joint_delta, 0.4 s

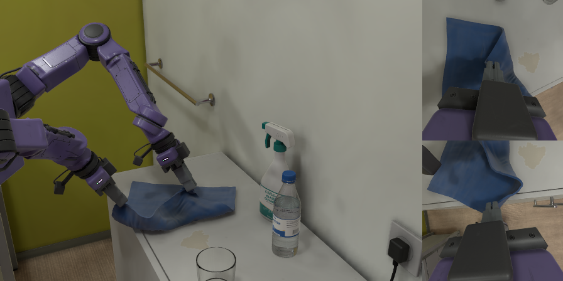R joints 114 4 66 113 52 60 -114, 406 132 92, 42 34 -84, 63 -78 0, 2. L joints 131 50 33 115 61 48 -120, 560 255 82, 50 -3 -86, 5 -100 7, 3. Torso joints 758. Camera 851 -868 725, -18 90 -40, 98 20 -1

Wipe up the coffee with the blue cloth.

R548461584428623523373498 L678642432512527620438497
